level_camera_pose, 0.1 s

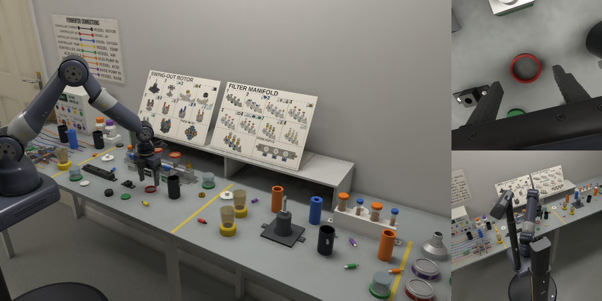R -329 804 1406, 0 100 0, 84 0 -54, 73. Base. Camera 853, 0 43 90, 100 1 0
R418701601500600500584500446073 B500500500

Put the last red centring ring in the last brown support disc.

R418704602
